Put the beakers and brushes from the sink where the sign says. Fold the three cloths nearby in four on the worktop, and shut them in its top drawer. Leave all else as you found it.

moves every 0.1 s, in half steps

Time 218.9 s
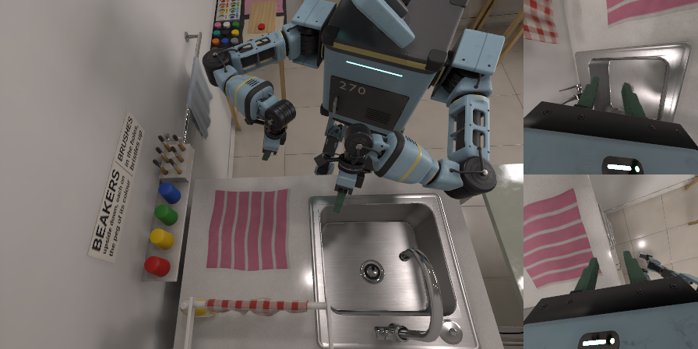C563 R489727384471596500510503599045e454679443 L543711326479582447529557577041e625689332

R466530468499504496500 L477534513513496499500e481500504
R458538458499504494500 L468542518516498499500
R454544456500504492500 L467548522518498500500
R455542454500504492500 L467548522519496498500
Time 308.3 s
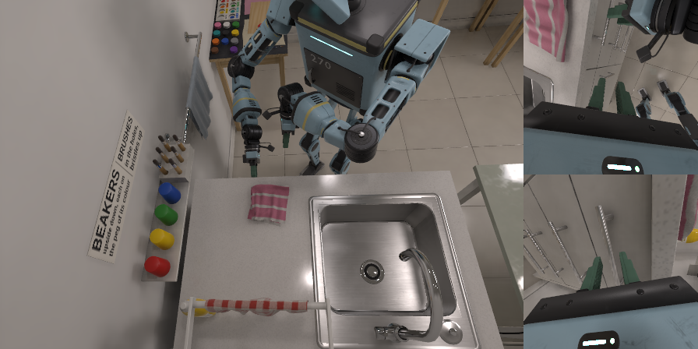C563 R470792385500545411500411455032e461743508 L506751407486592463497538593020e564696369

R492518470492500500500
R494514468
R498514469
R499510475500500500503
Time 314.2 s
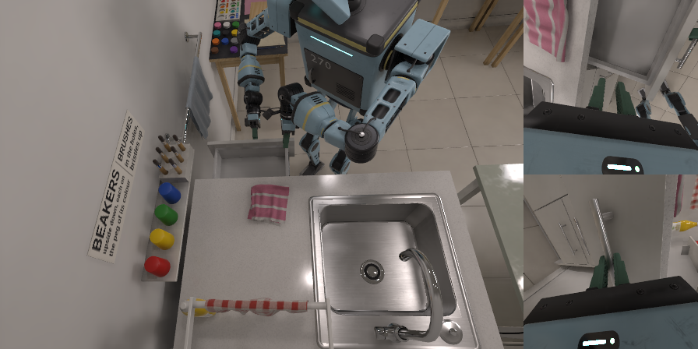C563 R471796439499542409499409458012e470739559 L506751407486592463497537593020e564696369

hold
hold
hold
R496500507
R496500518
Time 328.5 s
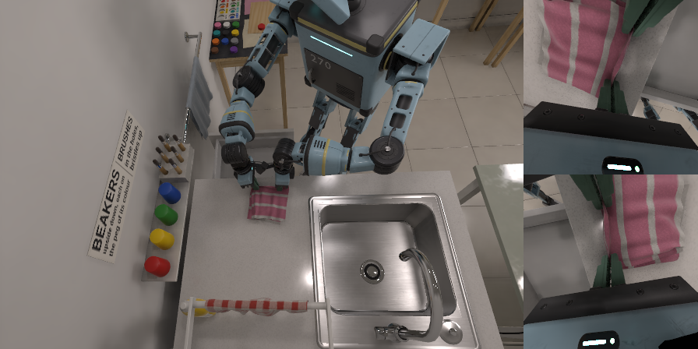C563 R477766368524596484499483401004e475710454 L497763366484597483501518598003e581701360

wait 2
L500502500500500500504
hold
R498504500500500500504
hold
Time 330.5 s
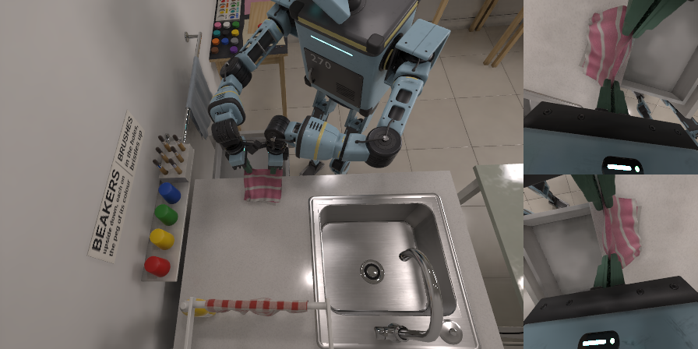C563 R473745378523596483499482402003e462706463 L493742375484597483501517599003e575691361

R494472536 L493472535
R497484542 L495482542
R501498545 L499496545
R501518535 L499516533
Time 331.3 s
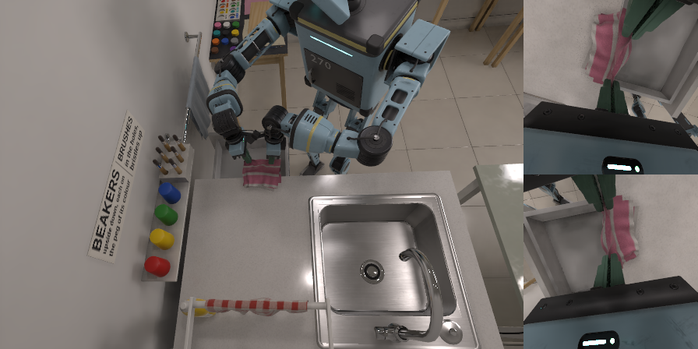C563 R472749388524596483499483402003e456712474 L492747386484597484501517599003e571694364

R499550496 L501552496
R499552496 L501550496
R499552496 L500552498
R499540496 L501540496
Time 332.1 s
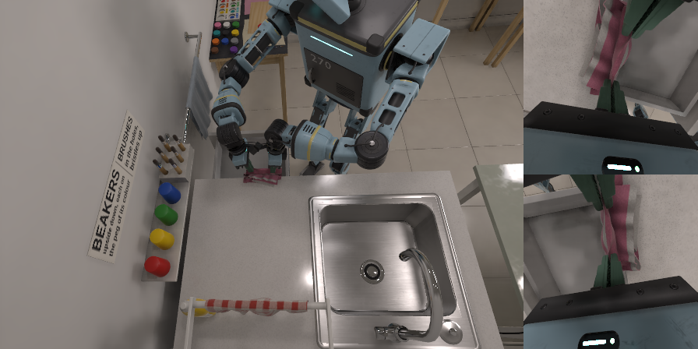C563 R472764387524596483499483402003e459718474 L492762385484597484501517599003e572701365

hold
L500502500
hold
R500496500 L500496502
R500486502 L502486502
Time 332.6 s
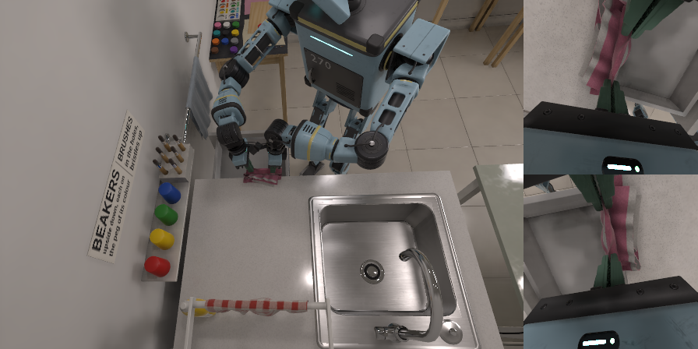C563 R472764387524596483499483402003e459718474 L492762385484597484501517599003e572701365

R501472506 L501474504
R500460508 L501460506500498500500
R500452508 L498450508
R502446511 L498446510
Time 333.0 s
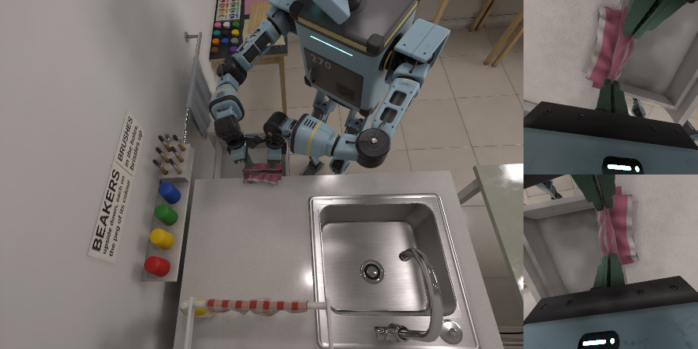C563 R472756389523596483499482402003e457716475 L492754386484597483500517599003e571697365

R502446511 L500446510e492466498
R502446509 L500446510
R500448510e487472501 L500446510
R499448512 L499446512
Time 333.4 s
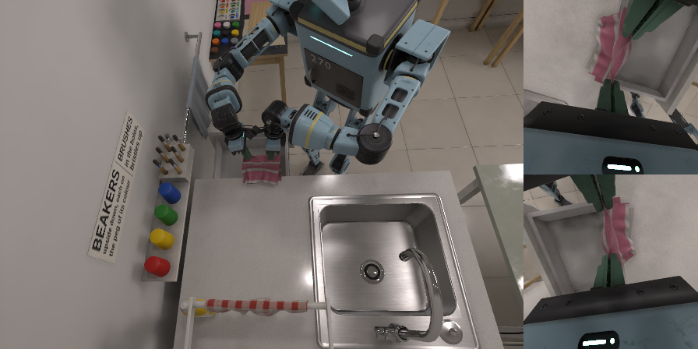C563 R471743391523596483499482402003e454711475 L492741389484597483500517599003e570691364

R501448516500498498500 L499450514
R502452521 L500452518
R501452523 L499454522
R500464518 L500462520
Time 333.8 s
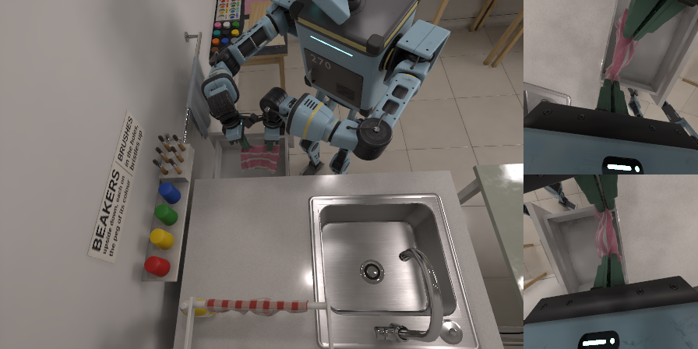C563 R472733395524595483500482402003e451707477 L492730393484597483500517599003e568685365

R501476513 L501476513
R501488506 L501490504
hold
hold
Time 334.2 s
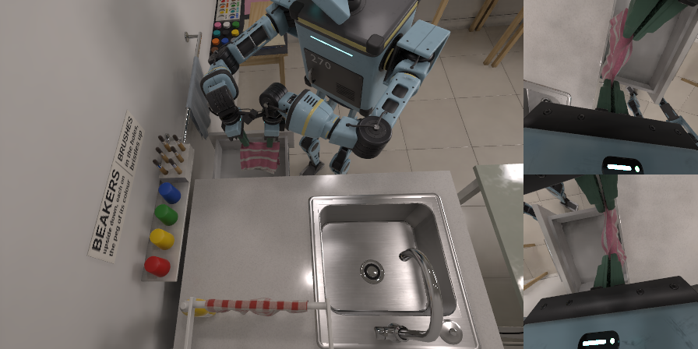C563 R472730396524595483500483402003e451705478 L492728394484597484500517599003e567684366

hold
hold
hold
hold
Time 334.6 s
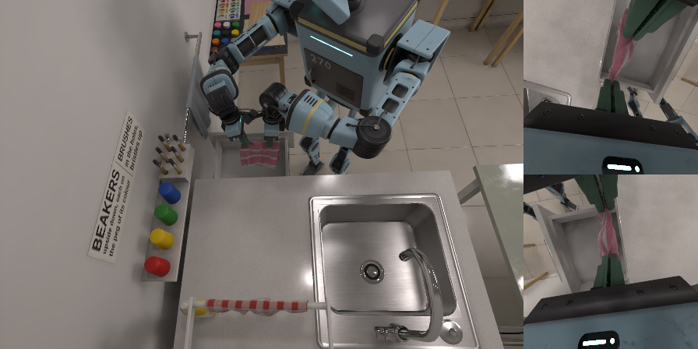C563 R472730396524595483500483402003e451705478 L492728394484597483500517599003e567684366

hold
hold
hold
hold
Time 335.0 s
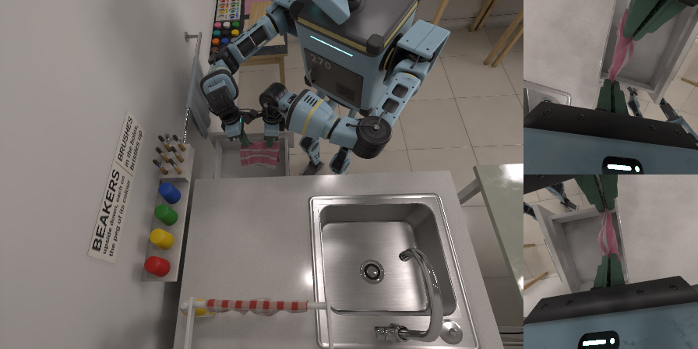C563 R472730396524595483500483402003e451705478 L492728394484597483500517599003e567684366

hold
hold
hold
hold
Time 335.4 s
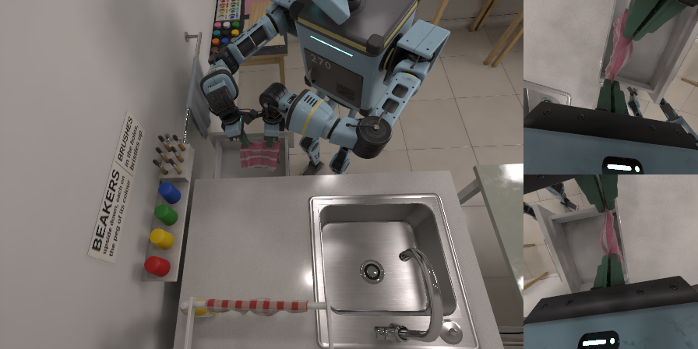C563 R472730396524595483500483402003e451705478 L492728394484597483500517599003e567684366

hold
hold
R500502500
R500512500 L500510500
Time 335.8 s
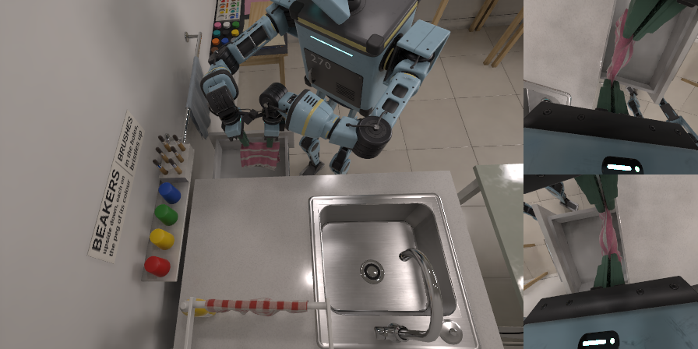C563 R472731396524595483500482402003e451705478 L492729394484597483500517599003e567684366

R500524500 L500524500498500500500
R498538500 L500540500
R498548498500502500500 L498550502
R499554496 L498554500
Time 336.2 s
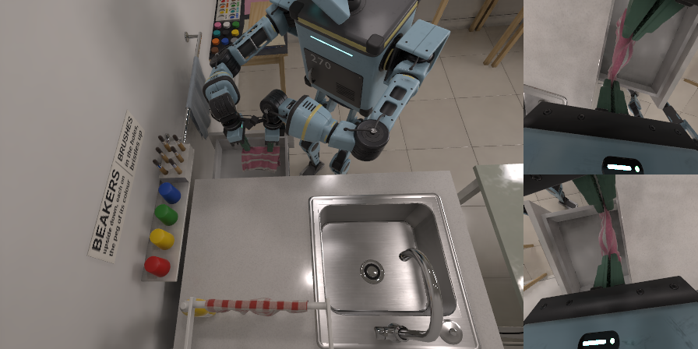C563 R472740396524595483499483402003e451709479 L491738394485597483500518598003e567688366

R499554494 L499552496e504520499
R501552488498500502500 L501550486498500502500
R500548480 L501548478
R498546473498500502500 L502548472498500500500
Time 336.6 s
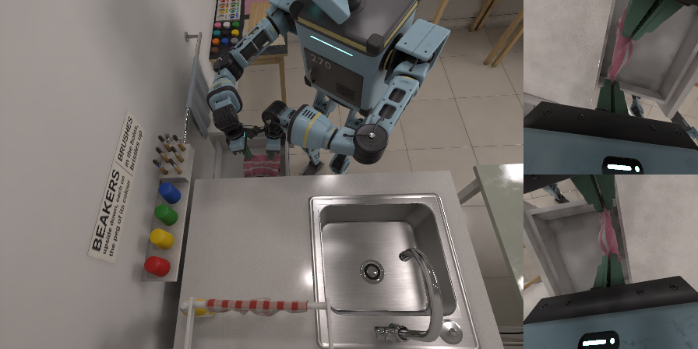C563 R472749394524595482499482402003e453714479 L491747392484597482500519598003e569693366

R498544469 L500546469496500499500
R500544471496500499500 L500544473
R499542477 L498540479498500502500
R499536494 L501536496
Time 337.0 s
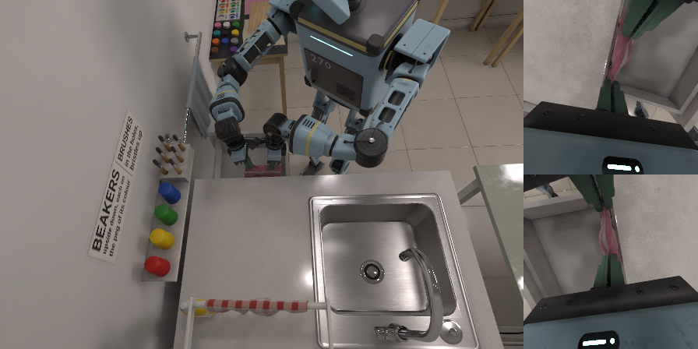C563 R471760388524595481499480402003e457717475 L491758386484597480500521598003e570698365

R500530510 L501530513
R501526523 L501526525
R500524527502500500500 L500524529502500500500
R500524529 L500522529
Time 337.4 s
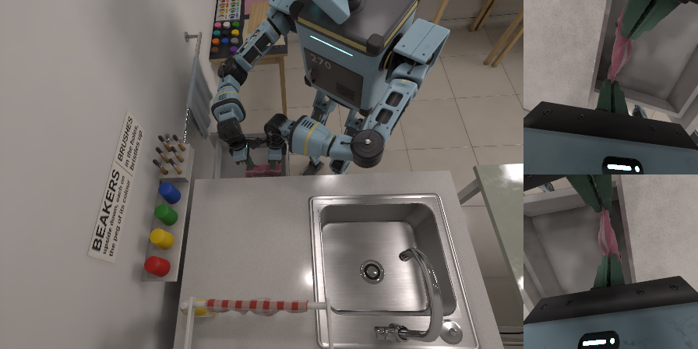C563 R472766392524595481499481402003e456721479 L491763391484597480500520598003e569702367

R500524529504500501500 L500524527502500498500
R500526529 L500524527502500498500
R500526527504500499500 L500524527504500501500e492510509
R500526527504500499500 L500526527504500501500
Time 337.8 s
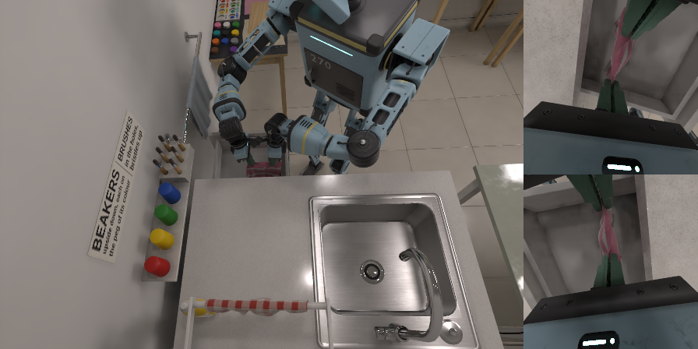C563 R471770398524596483499483402003e455724484 L491768396484597482500518598003e567704369

R503526525504500499500 L500528527504500499500
R501528525504500499500 L501530525506500499500
R499528524506500499500 L501528525506500501500
R501530523506500501500 L501528523506500501500
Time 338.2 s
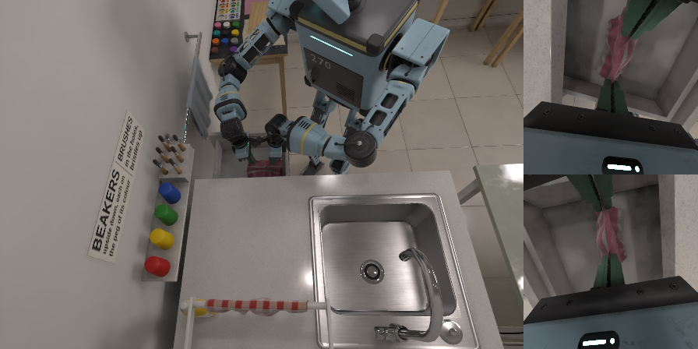C563 R472777404524596487499487401003e455726488 L492775402484598486500514599003e566709371

R501530523506500501500 L501528523506502499500
R499528524506500499500 L501528523506500499500
R499528524506500499500 L501528525506500501500
R499530522506500499500 L499528524506500501500
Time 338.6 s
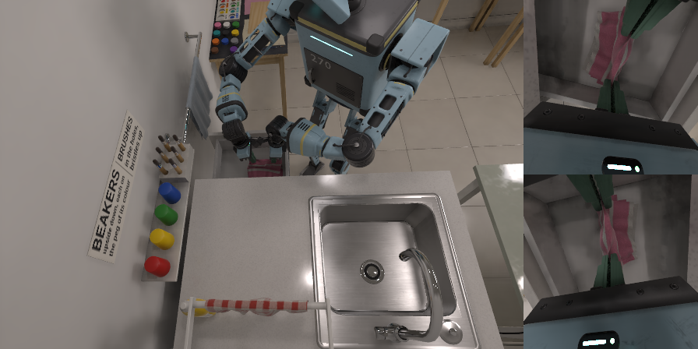C563 R472783408524597491499491400003e455729491 L492780406484598490500510599003e566713373

R501530523506500501500 L501530525506500499500
R501528525506500501500 L501528525504500499500
R501528525506500499500e497504514 L501528523504500501500
R499528522 L500528520506500501500
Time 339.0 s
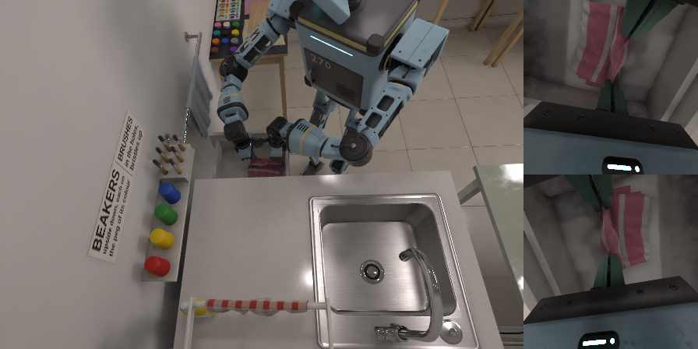C563 R472790414524597496499496400003e455731493 L492787412484599494500506600003e565717376

R500526520504500499500 L502528521506500499500
R500524518506500499500 L500524520506500499500e496510509
R501524516506500501500 L500522518506500501500
R499520512504500501500 L501518513504500501500
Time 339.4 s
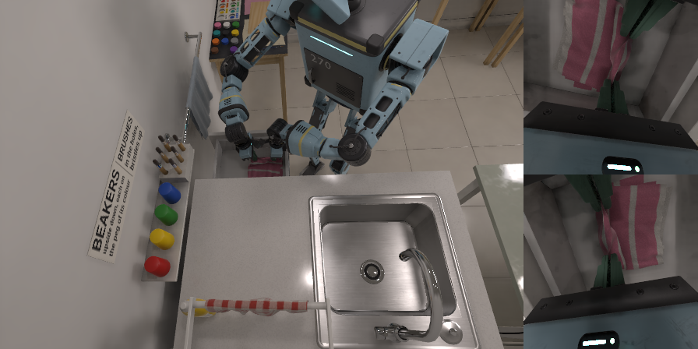C563 R472794417524597499499499400003e455732495 L492792416484599498500502600003e565720378

R500512508 L502512509
R501506504502500500500 L499506504502500500500
L500502502
R500500500
hold
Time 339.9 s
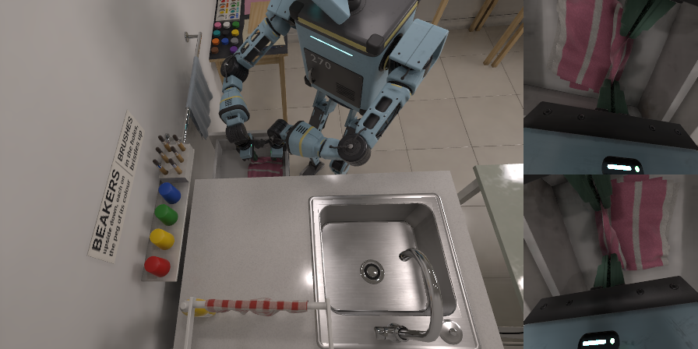C563 R472796419524597500499500400003e456733496 L492794417484599500500501600003e565722378

L500500500
R499500504 L499502504
R500502510 L500502508
R501504515 L501504515500500498500
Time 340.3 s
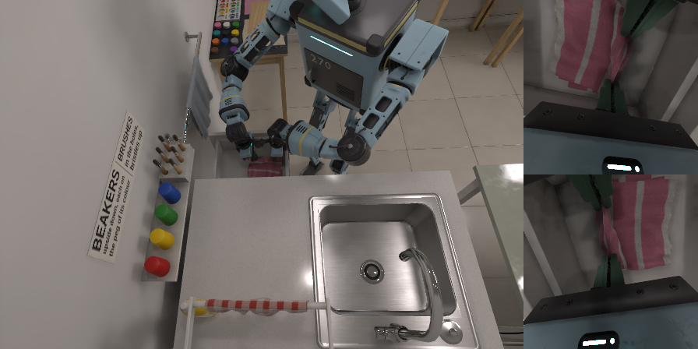C563 R472796420524597500499500400003e455733496 L492794418484599500500501600003e564722379

R501504516498500498500 L501506516
R499506512 L499508512
R500506508 L501506506
R501506504 L502506502
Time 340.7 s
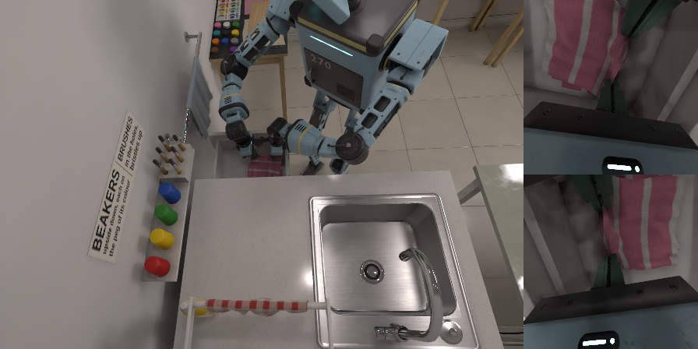C563 R472797422525597499499499400003e455733499 L492795420485599500500500600003e563723380

R500504502 L500504502
hold
L500500500
hold
hold
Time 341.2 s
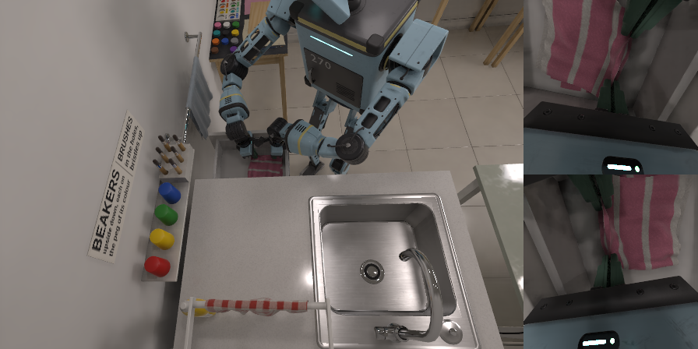C563 R472798423525597499499500400003e455734500 L492796420485599500500500600003e563723381

R500500500500500500514 L500500500500500500514
L500500500500500500513
hold
L500500500500500500497
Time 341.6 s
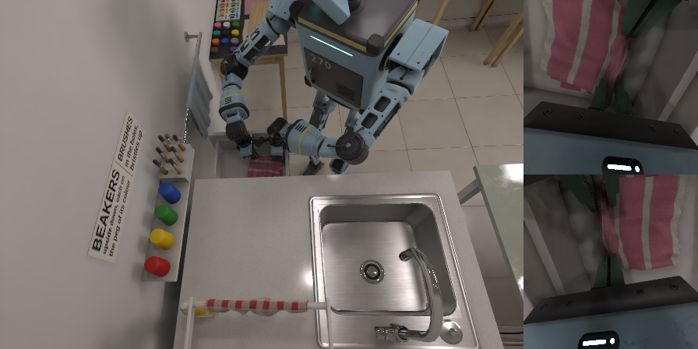C563 R472798423525597499499500400003e455734500 L492796420485599500500500600016e563723381

L500500500500500500492
hold
R500500500500500500497 L500500500500500500510
hold
